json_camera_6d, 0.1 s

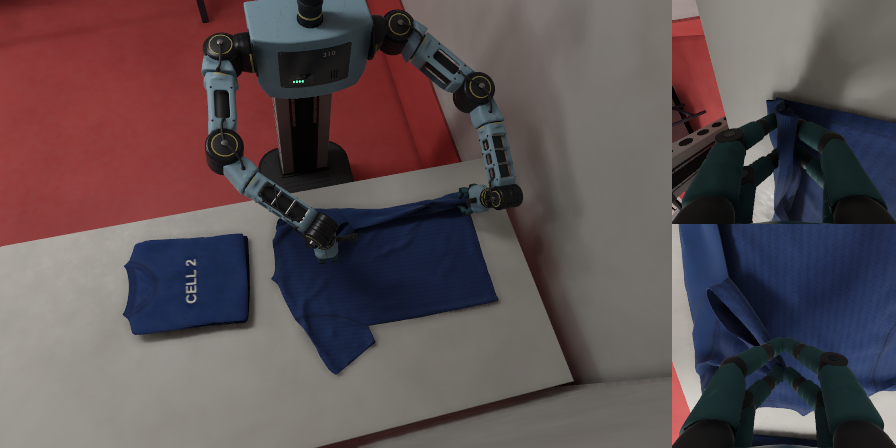R -24 80 1332, 6 30 95, 14 94 -30, 0, tips 19 -4 130, 19 5 131, -19 5 131, -19 -6 133. L 413 -80 1473, -26 -2 97, 19 98 7, 0, tips 19 4 131, 19 -10 133, -19 1 129, -19 14 130. Base. Camera 1362, 5 -37 -93
{"right": {"position": [-0.024, 0.080, 1.332], "rotation": [0.989, -0.148, -0.014, 0.137, 0.943, -0.303], "gripper": 0.000, "thumb": [0.019, -0.004, 0.130], "index": [0.019, 0.005, 0.131], "middle": [-0.019, 0.005, 0.131], "ring": [-0.019, -0.006, 0.133]}, "left": {"position": [0.413, -0.080, 1.473], "rotation": [0.947, -0.201, 0.249, 0.189, 0.979, 0.073], "gripper": 0.000, "thumb": [0.019, 0.004, 0.131], "index": [0.019, -0.010, 0.133], "middle": [-0.019, 0.001, 0.129], "ring": [-0.019, 0.014, 0.130]}, "base": [0.000, 0.000, 0.000]}

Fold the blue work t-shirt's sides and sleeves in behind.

{"right": {"position": [-0.025, 0.101, 1.347], "rotation": [0.969, -0.241, -0.054, 0.218, 0.936, -0.276], "gripper": 0.000, "thumb": [0.019, 0.018, 0.115], "index": [0.019, -0.031, 0.104], "middle": [-0.019, -0.030, 0.104], "ring": [-0.019, 0.033, 0.103]}, "left": {"position": [0.413, -0.080, 1.474], "rotation": [0.947, -0.201, 0.249, 0.188, 0.979, 0.074], "gripper": 0.000, "thumb": [0.019, -0.022, 0.115], "index": [0.019, 0.030, 0.104], "middle": [-0.019, 0.029, 0.105], "ring": [-0.019, -0.018, 0.111]}, "base": [0.000, 0.000, 0.000]}
